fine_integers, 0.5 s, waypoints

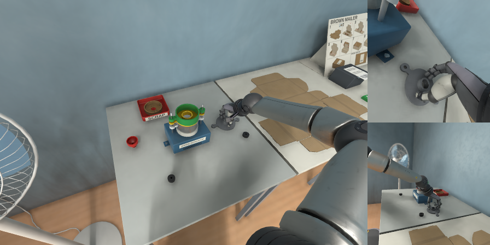R 536 -404 20, 0 0 -100, 100 -5 0, 42, tips 13 12 105, 20 66 105, 5 67 105, -8 34 56. Base. Head -22 48. Camera 124 -33 581, 62 -25 -74, -38 -92 0
53603,-40370,2029,-22773,-21594,-5,4183,1294,1218,10472,1980,6649,10535,506,6674,10545,-823,3380,5556,0,0,0,-3904,8318

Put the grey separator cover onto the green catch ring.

53607,-40366,2017,-22779,-21595,-11,2940,1297,1913,10475,1979,5937,10539,504,5960,10547,-823,3383,5588,-14,3,-2,-3879,8321
